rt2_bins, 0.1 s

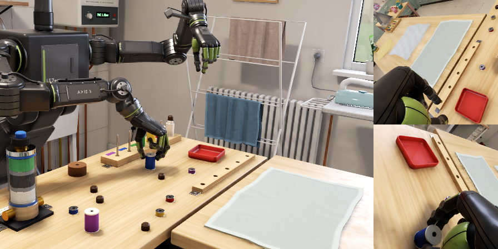R 512 -27 44, 0 0 -100, 76 65 0, 27, tips 15 23 124, 24 64 125, 7 65 125, -10 40 66, -21 39 59. L 521 221 282, 0 0 -100, -88 47 0, 8, tips 15 -30 125, 16 -64 126, 6 -43 74, -10 -40 66, -21 -39 59. Base. Camera 1218 -1018 476, -49 83 -26, 85 53 6

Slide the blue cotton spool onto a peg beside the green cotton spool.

0 128 129 129 128 128 128 226 128 131 127 127 131 127 128 126 127 128 128 128 128 128 128 128 128 128 128 128 128 232 128 128 128 128 128 128 128 128 128 128 128 128 128 128 128 128 128 128
